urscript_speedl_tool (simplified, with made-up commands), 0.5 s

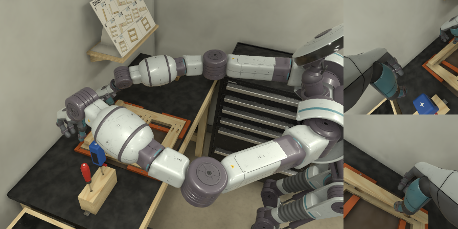R -320 1048 1203, 1 100 -1, -93 1 36, 38, tips 21 27 153, 30 86 154, 6 86 154. L -344 835 813, 1 100 -1, 83 -1 -56, 36, tips 21 -30 153, 30 -86 154, 6 -86 155. Base. Camera 1154, 2 66 75, 100 -3 0

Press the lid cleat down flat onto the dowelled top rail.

right: speedl(in_tool([-0.091, -0.042, 0.006, -0.02, -0.01, -0.29]), a=5)
right: rq_move(178)
right: set_thumb([0.000, 0.002, 0.000])
right: set_index([0.000, 0.000, 0.000])
right: set_middle([0.000, 0.000, 0.000])
left: speedl(in_tool([0.168, -0.127, 0.111, -0.01, 0.01, 0.06]), a=5)
left: rq_move(177)
left: set_thumb([0.000, 0.000, 0.000])
left: set_index([0.000, 0.000, 0.000])
left: set_middle([0.000, 0.000, 0.000])
set_base([0.000, 0.000, 0.000])
